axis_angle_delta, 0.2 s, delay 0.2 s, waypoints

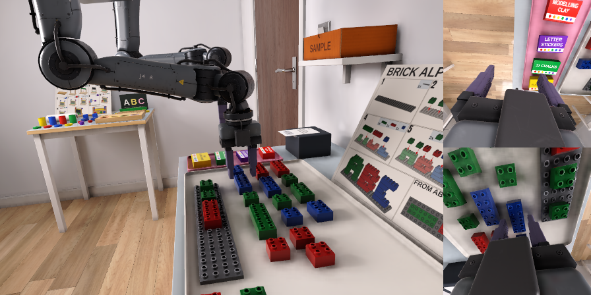R 356 -176 808, 0 0 -100, -99 -12 0, 44. L 320 140 881, 0 0 -100, 0 -100 0, 94. Base. Camera 323 -821 1062, -2 96 -28, 100 0 -7

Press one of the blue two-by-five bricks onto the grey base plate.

right position: 0.0 0.0 -2.4; rotation: -0.59 0.68 -0.43 0.5
left position: 0.0 0.0 0.0
base: 0.0 0.0 0.0
